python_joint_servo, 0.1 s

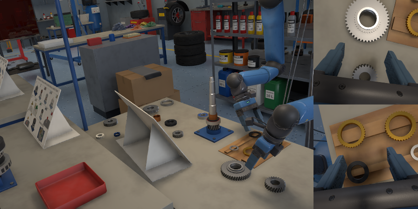R joints 0 -16 115 33 -94 100, 349 -92 81, 6 54 -84, 99 -10 0, 78. L joints -3 23 73 26 -93 99, 581 89 91, 2 -43 -90, -100 -7 1, 78. Torso joints 709. Base. Camera 1334 626 695, -51 -78 -37, -81 58 -11
right.servo_j([-0.007, -0.277, 2.007, 0.578, -1.641, 1.749])
right.gripper.move(0.078)
left.servo_j([-0.060, 0.404, 1.277, 0.447, -1.619, 1.736])
left.gripper.move(0.078)
torso.move(0.709)
base.move(0.000, 0.000, 0.000)

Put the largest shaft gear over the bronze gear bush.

right.servo_j([-0.035, -0.132, 1.923, 0.536, -1.700, 1.779])
left.servo_j([-0.066, 0.430, 1.210, 0.460, -1.592, 1.682])
